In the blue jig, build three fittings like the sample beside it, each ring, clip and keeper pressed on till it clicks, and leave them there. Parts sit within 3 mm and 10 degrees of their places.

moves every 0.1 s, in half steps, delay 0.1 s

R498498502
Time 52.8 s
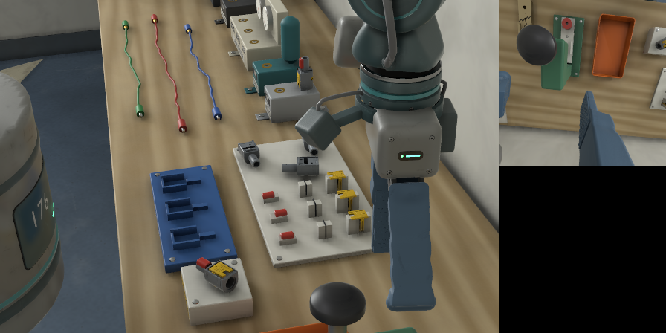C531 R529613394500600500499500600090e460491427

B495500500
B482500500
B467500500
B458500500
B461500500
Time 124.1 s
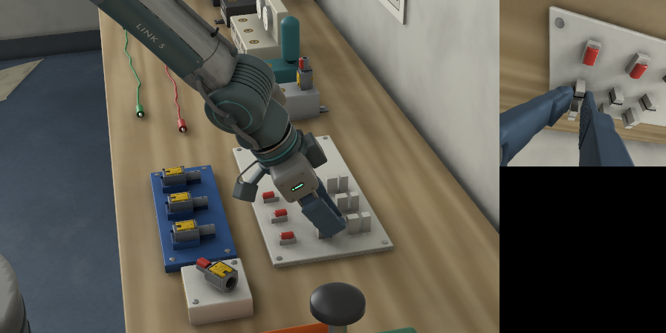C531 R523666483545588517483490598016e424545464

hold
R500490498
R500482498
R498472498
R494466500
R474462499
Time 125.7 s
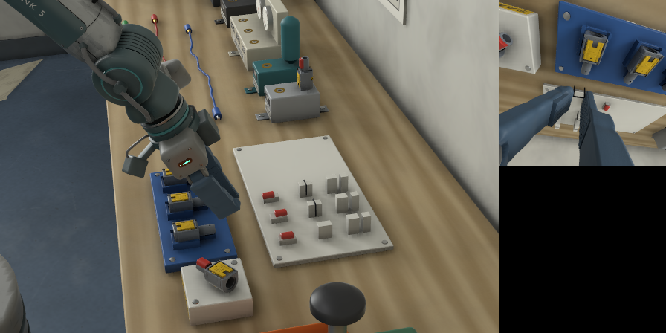C531 R484656482541590516483490598016e388534460

R478508500
R490506500
hold
hold
hold
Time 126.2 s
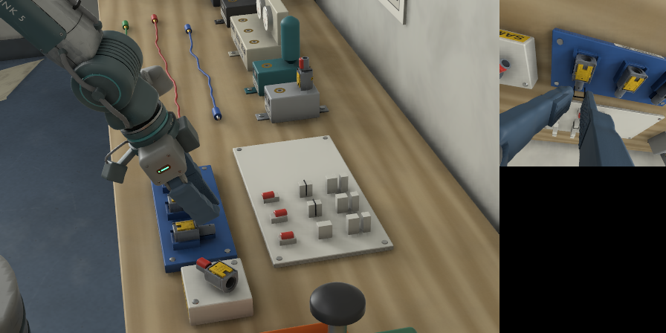C531 R480658482540590516484489598016e387534460

hold
R496504500498502502500
R494510500496504504500
R496514500
R496510500
R496506500
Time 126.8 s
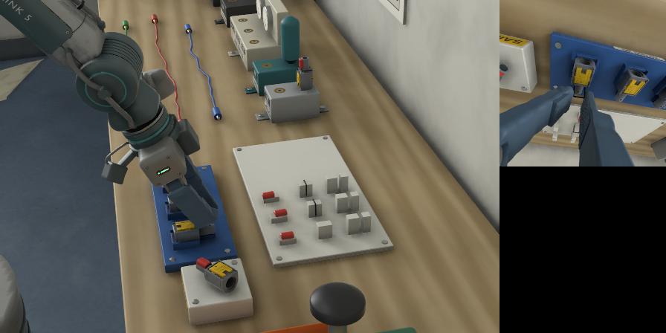C531 R480660482538591514485491599016e389534460

hold
hold
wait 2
R500500500
hold
R498500500
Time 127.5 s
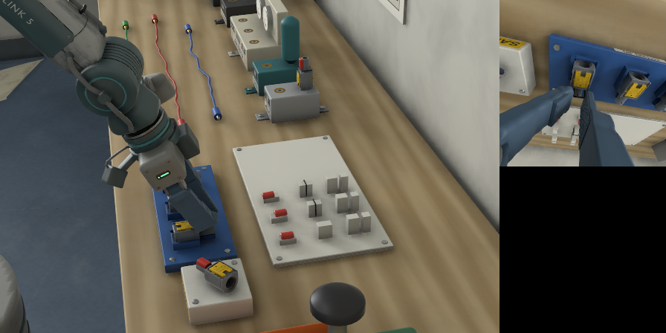C531 R480661482538591514485491599016e390534461

hold
hold
hold
R498498498498500500505
hold
hold
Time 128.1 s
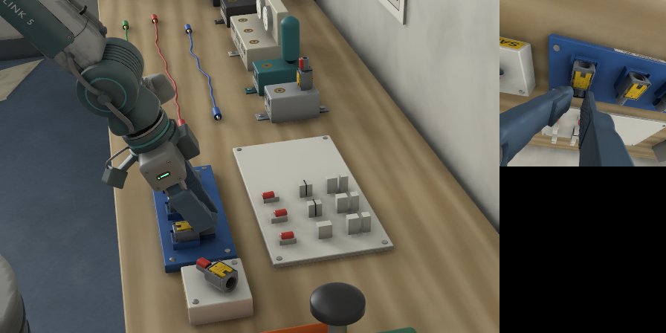C531 R480662482538591514486491599016e390534461

hold
R500498500
R504494502
R506490504500500502500
R504488502498500512500
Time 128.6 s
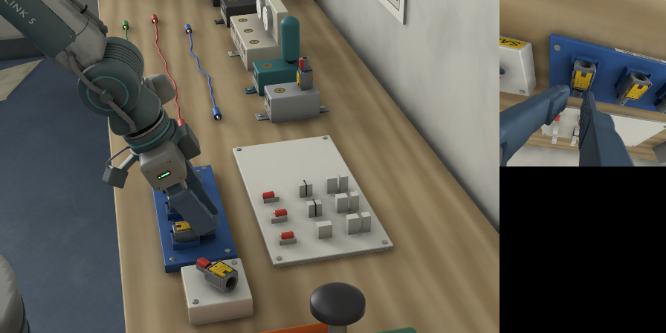C531 R480661482538592513485492599021e390534461

R502490498494498522500
R504494494489496528500
R504498492489496530500
R504498490489496530500
R502498490489496530500
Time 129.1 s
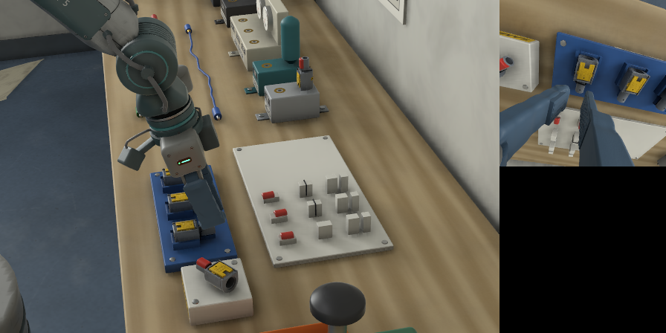C531 R481660481521597508485495599021e397535462

R502498494489496526500
R502500496492496520500
R500498496494498512500
R498498496496498508500
hold
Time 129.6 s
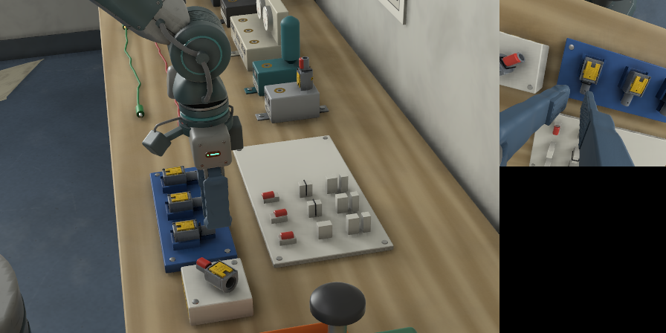C531 R482660480501600501482499598021e407538464

hold
hold
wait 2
R498494500500532500533
R494492500500562500500
R490492500500576500500
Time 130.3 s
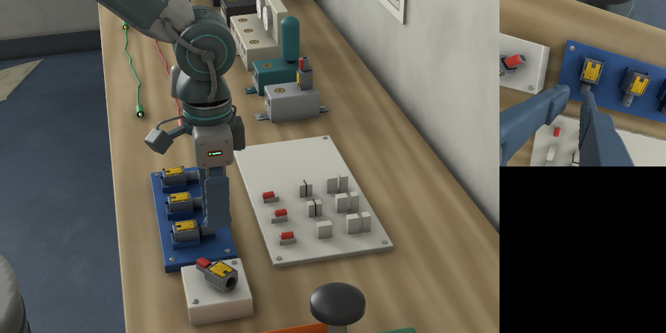C531 R482660479499600500489500599021e408538465

R488494498500576500500
R488494498500578500500
R488496498500578500500
R488498500500578500500
R488498500500576498500
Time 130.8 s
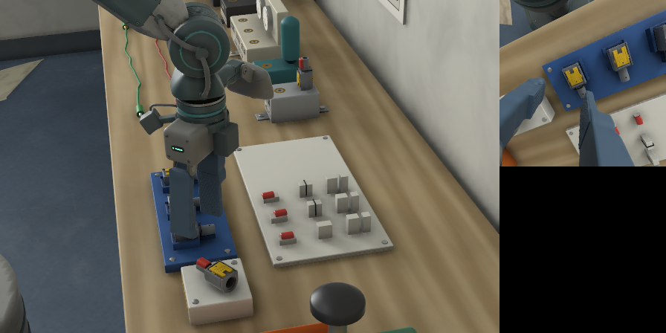C531 R480659479498600500554501584054e406537464

R488496498500576498500
R488496498498574500500
R490498498500564500500
R492500500500548500500
R492498500500532500500
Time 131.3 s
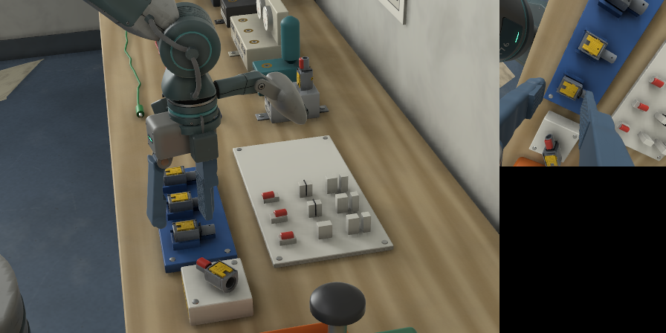C531 R477659479499600501595501530054e403537464

R496498500498520500500
hold
R498498498500502500500
hold
hold
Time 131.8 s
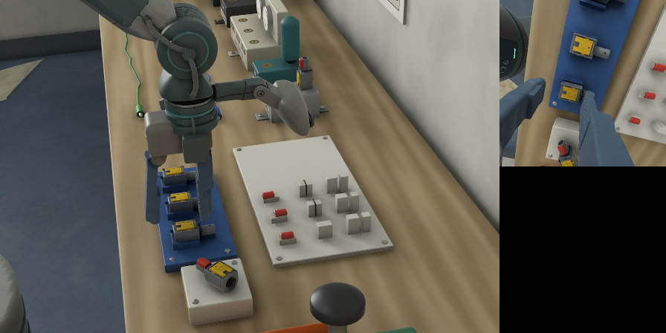C531 R477659479499600500598501518054e403537464

hold
R500506500
R500516500
R500520500
R496516500
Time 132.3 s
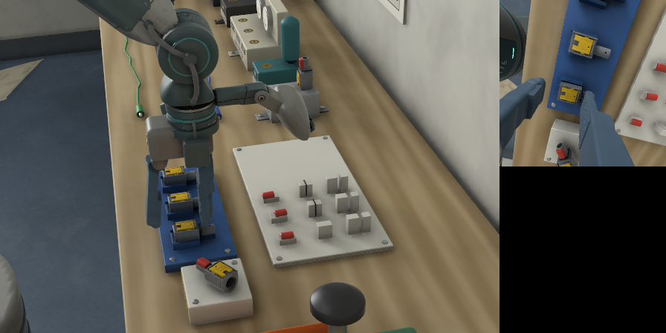C531 R477661479499600500598501518054e404537464

hold
R494502498
R494498498
R492498498
hold
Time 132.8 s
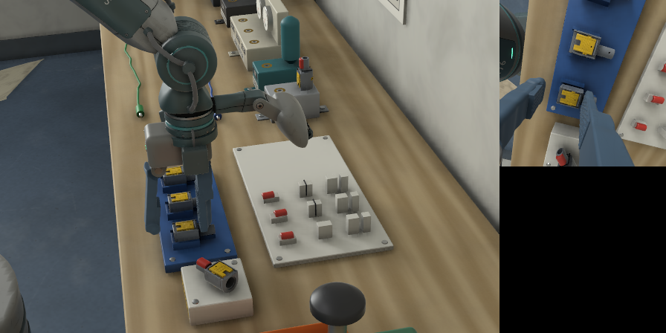C531 R476663479499600500598501518054e405537464

hold
R498500500
R500498500
R502494500
R504488500
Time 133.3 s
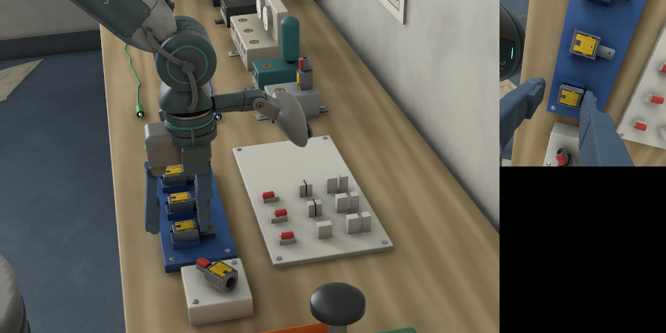C531 R476663479499600500598501518054e405537464

R504480500
R504474500502494498500
R504480500500470498500
R506490500500442500500
R510498500500426500500
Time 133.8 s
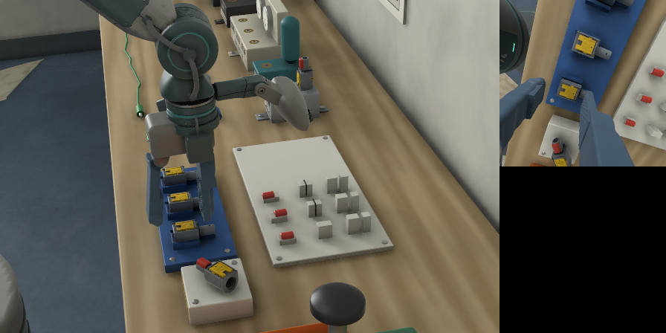C531 R478659479499600500595500531054e403537464

R510498500500424500500
R508498500500424500500
R506498502500424500500
R508498500500424500500
R508498500500424500500
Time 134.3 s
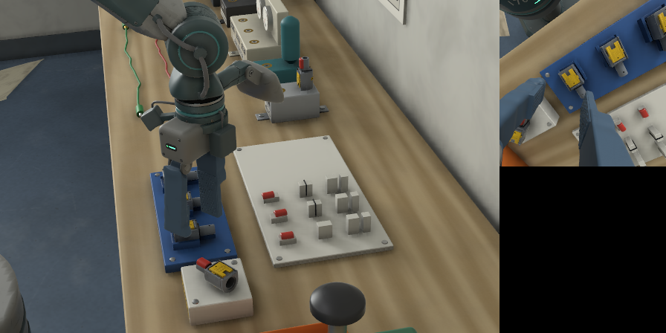C531 R480659479499600500555500584054e406537464

R508500500500424500500
R506502500500426500500
R504502500500436500500
R502502500500450500500
R500500498500468500500
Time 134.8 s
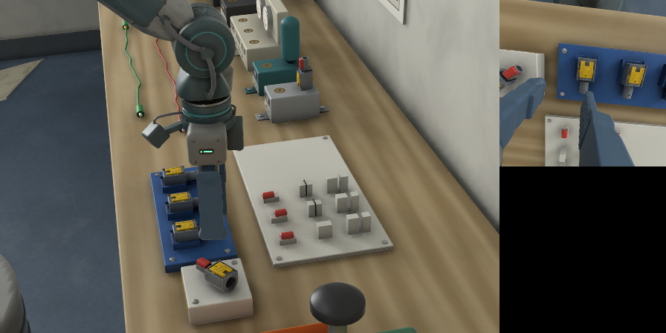C531 R482659480499600500495500600054e408538465

R500500498500480500500
hold
hold
hold
R498498500500500500467
hold
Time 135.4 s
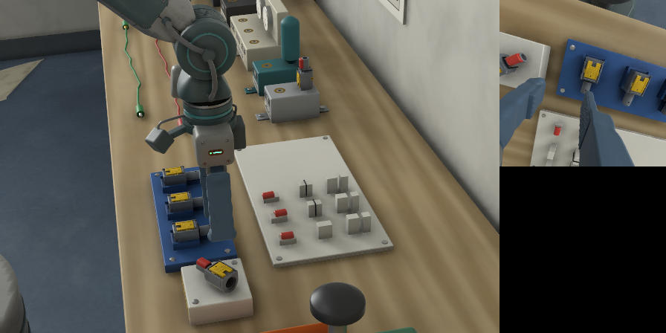C531 R483660479499600500483500598054e408538465

hold
hold
hold
hold
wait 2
R490504498500502500500
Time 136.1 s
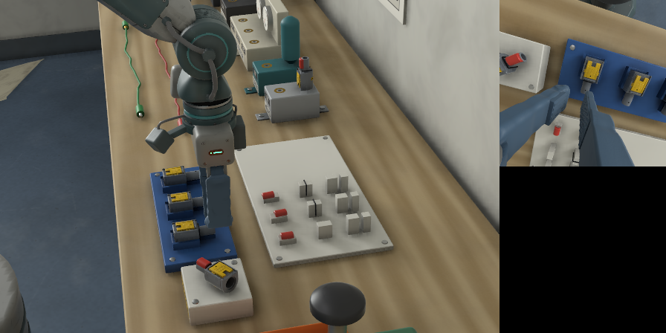C531 R483660479499600499482500598021e408538465

R484510496
R482512496
R484510496
R490506498
R494504500
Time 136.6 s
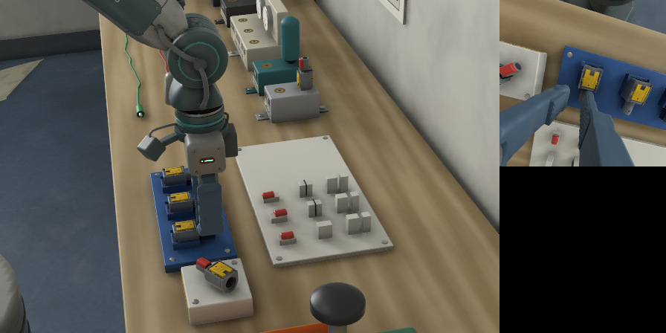C531 R480662479499600500483500599021e408538464

R496510500
R496518500
R496524500
R496528500
R496530500
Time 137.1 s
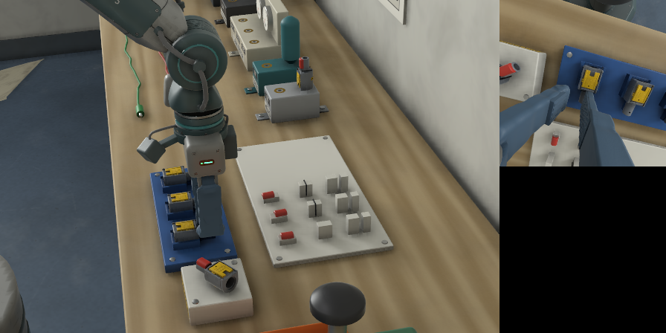C531 R480663479499600500483500599021e408538465

hold
hold
R498514500
R500500500
R500494500
